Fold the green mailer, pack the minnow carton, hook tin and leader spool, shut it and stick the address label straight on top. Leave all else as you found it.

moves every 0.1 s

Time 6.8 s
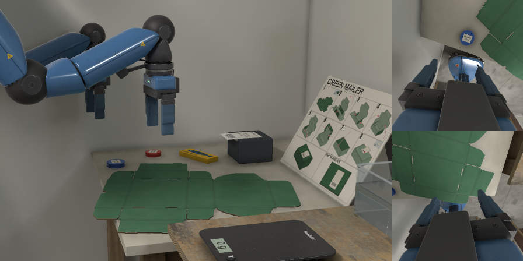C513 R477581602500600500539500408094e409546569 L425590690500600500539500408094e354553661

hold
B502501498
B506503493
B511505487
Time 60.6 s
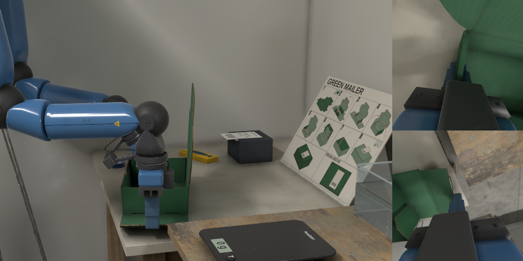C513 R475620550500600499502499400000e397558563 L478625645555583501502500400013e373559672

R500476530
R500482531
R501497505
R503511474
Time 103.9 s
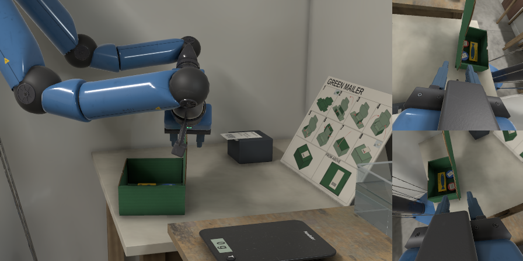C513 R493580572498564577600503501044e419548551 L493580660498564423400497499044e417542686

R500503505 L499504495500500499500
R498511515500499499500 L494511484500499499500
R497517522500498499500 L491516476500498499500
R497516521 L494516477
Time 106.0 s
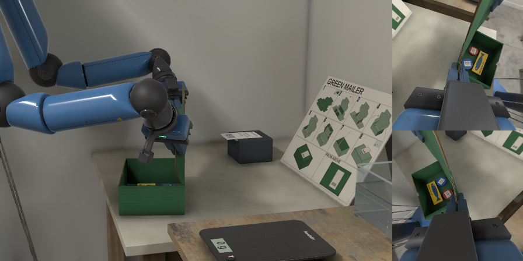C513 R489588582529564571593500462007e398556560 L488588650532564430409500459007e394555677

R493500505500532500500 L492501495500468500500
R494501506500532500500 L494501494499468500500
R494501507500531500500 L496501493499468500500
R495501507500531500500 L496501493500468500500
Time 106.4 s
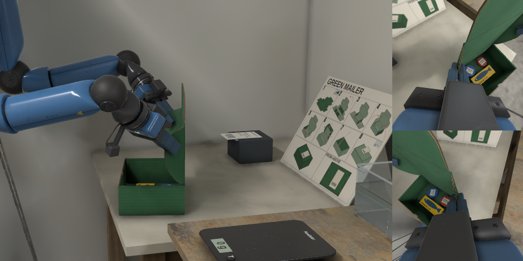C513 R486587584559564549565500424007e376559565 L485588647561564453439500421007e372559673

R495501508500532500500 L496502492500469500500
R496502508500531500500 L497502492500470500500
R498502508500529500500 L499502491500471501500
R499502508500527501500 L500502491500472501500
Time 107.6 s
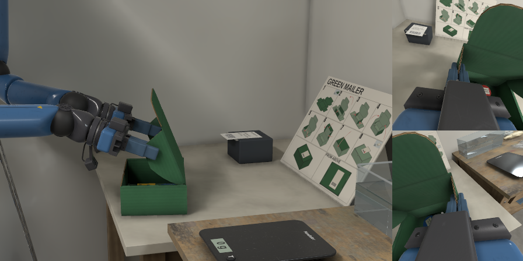C513 R476592589595529494492503400007e355556552 L475592642595529511513496401007e355558679

R490512500501500483500 L490512499500500482500
R491512500501500482500 L490513499501500482500
R491513500502500481500 L490515499501501481500
R491511501502500483500 L491513498500501483500
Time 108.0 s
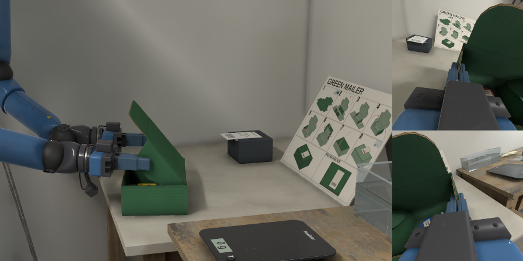C513 R472598589600502494494506400007e358556551 L470598642599501511511494401007e356558679

R495505501501499490500 L495507499500501491500
L498502499
L499500499500500500500
hold
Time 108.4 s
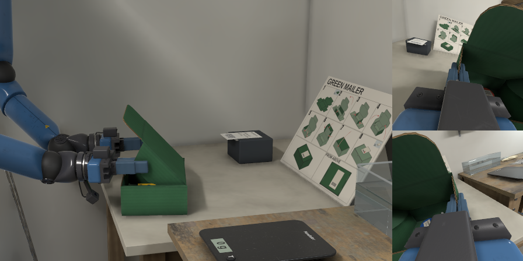C513 R471599589600497495495507400007e360557552 L470599641599497510510493401006e358559678

hold
R500499501500500500517
hold
hold
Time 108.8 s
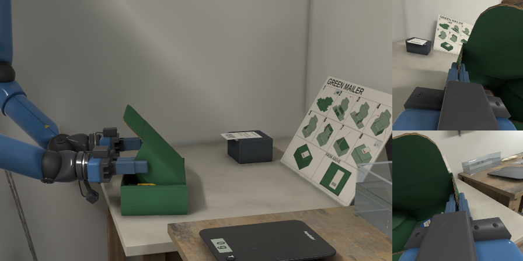C513 R471599590600497495495507400010e360557552 L470599641599497510510493401006e358559678

hold
hold
hold
R491498501500500500535
R470497504
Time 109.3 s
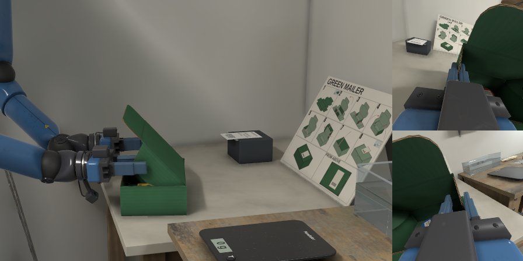C513 R469598590600497495495507400038e359556551 L470599641599497510510493401006e358559678

R458493507496498502500
R466485513487492508500
R479478518480487512500 L500500500
R486475521478486513500
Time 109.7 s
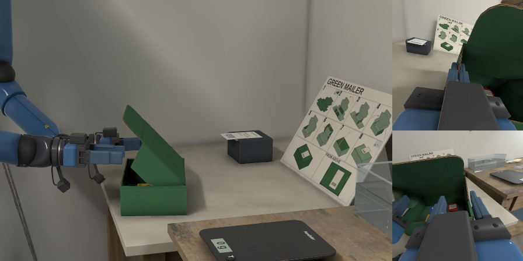C513 R455593596600508505506490401059e355551535 L469599641599497510510493401006e358559678

R488474522478486513500
R489474522479486512500
R489475520480487511500
R491476518480487511500
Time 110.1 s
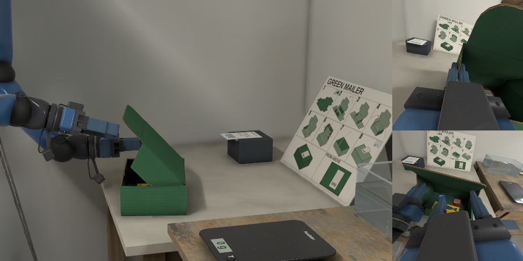C513 R451583604594528518527467410059e353548528 L469599641599497510510493401006e358559678

R494477516480487512500
R499477514481488511500
R505478511481488511500
R510478508481488512500
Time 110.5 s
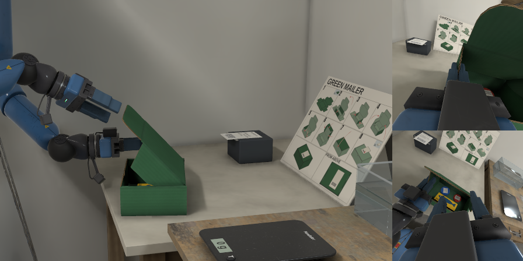C513 R450571611582552523552449432059e353551534 L469599641599497510510493401006e358559678

R514476507480486513500
R518475506478485513500
R522483506477484513500
R525493506476484514500
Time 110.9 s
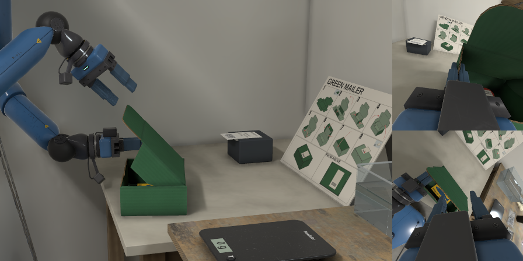C513 R457561613565574519574444463059e367558557 L469599641599497510510493401006e358559678

R529504505476485515500
R531512505477486514500
R519517504482489511500
R503519502488493507500
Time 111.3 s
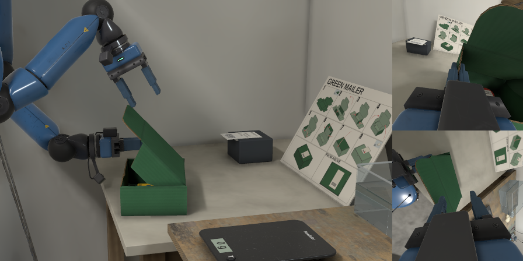C513 R469566615545589504589455496059e389558574 L470599641599497510510493401007e358559678

R491518500494496503500
R484517499
R484518498
R487521499 L500500500499500500500
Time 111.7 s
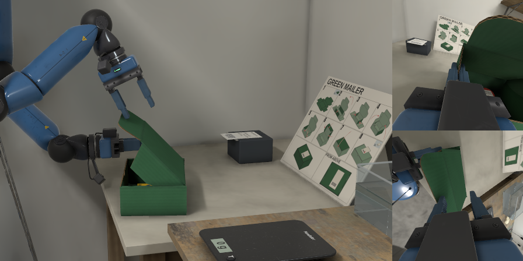C513 R465572616543590501590457502058e384559571 L469599641599496510510494401007e358559678

R492525499 L501499500
R497527499
hold
R498501499
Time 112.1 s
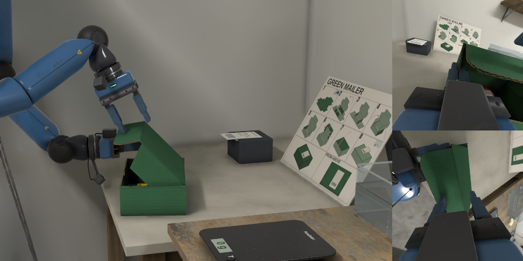C513 R462582615543590501590457502058e380559568 L469599641599496510510493401007e358559678

R498496499
hold
hold
L501499500500500501515
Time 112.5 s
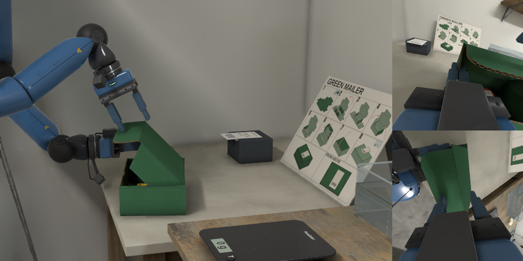C513 R462581615543590501590457502058e380559568 L469599641599496510510493401007e358559678

hold
R499501500 L500500500499500500500
L500500500
R500501500500500500500 L498500500
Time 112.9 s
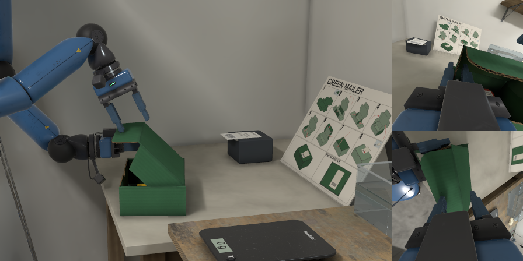C513 R461581615542591501591458502059e380559568 L469599641599496510510493401022e358559678

R497505500 L481500500
R493511500 L461500500500500501478
R493509500 L463496512495498509500
R497504500 L480490527489497518500
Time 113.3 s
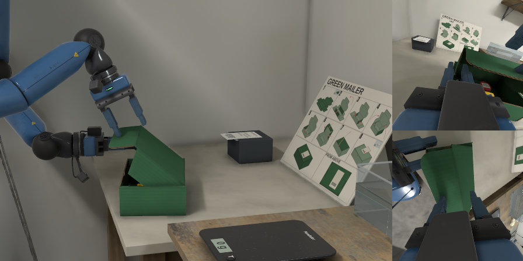C513 R459584615542591501591458502059e378559566 L459599642599499510510492401022e351557687

L493489532488497520500
L499489530489498518500
L502489527489498517500
L507493519489497517500
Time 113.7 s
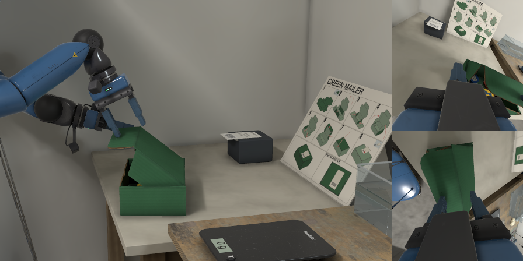C513 R459584615542591501591458502059e378559566 L456593657594533512520478404000e336552691

L514498509490497517500
L518502503490498517500
L525508495488497520500
L535514485485497524500
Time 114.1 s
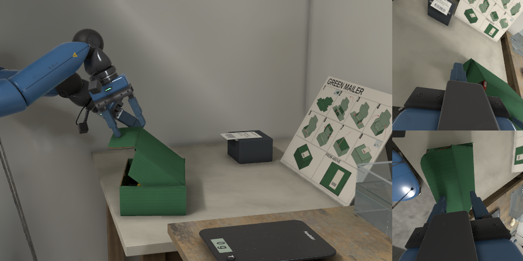C513 R459584615542591501591458502059e378559566 L464594659581558509532470410000e342556681

L541517478484497526500
L541517477484497526500
L540516477484497526500
L540514477484497527500
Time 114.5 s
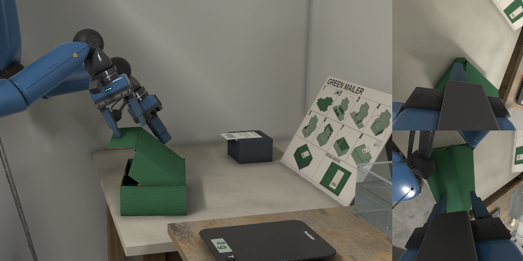C513 R459584615542591501591458502059e378559566 L482601649552585495549465420000e374559670

L537513475484497526500
L533511473484496525500
L524510469485496524500
L515510466487497522500
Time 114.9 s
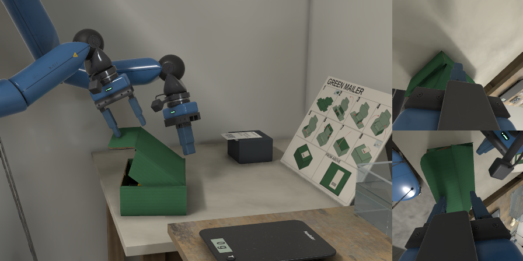C513 R459584615542591501591458502059e378559566 L496607637517595475566470431000e407549665

L507512466489498518500
R502503500 L498517474493499511500
R503508500 L492520484
R501515500 L493514493
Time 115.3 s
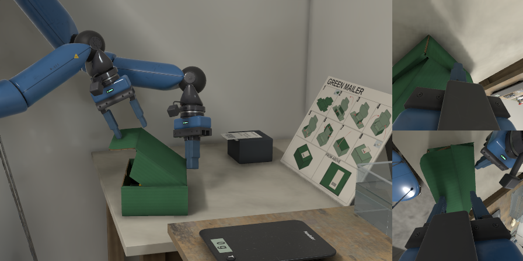C513 R460585615542591501591458502059e378559566 L497613625501594465572475435000e420540661

R500521500
R501523500
R504522500
R509520501
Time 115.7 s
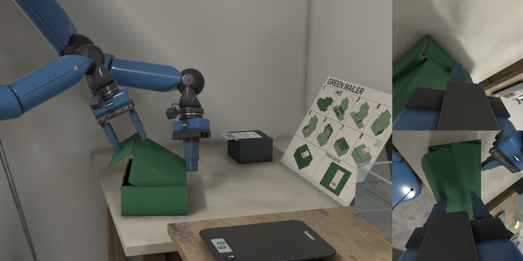C513 R459594615542591501591458502060e376559564 L497614625502594465572475435000e420540661

R512516501
R512511501
R511509501
R508509500
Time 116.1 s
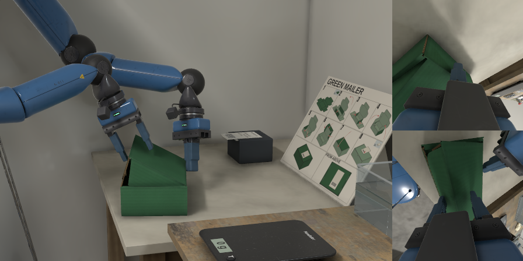C513 R464600615542591501591458502060e377559566 L497614625501594465572475435000e420540661

R504510500
R502511500
R500511500
R499510500
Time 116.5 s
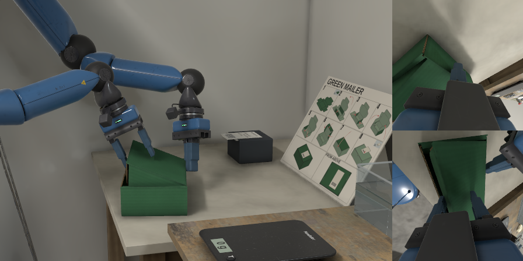C513 R464604615542591501591458502060e377559565 L497614625501594465572475435000e420540661

R498507500
R495500500
R491494500
R485490500
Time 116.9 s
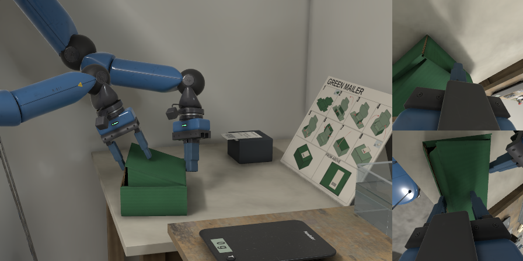C513 R462605615542591501591458502059e375559564 L496614625501594465572475435000e420541661

R480492499
R484500499
R491508500
R495514500
